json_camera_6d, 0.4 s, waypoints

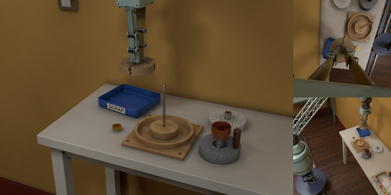R -31 -144 1300, 1 91 42, -41 39 -83, 23. Camera 661, -1 -90 -44
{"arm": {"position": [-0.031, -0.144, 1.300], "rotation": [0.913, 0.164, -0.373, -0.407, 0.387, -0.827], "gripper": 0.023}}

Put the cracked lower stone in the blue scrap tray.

{"arm": {"position": [-0.061, -0.086, 1.393], "rotation": [0.914, 0.172, -0.369, -0.407, 0.403, -0.820], "gripper": 0.000}}
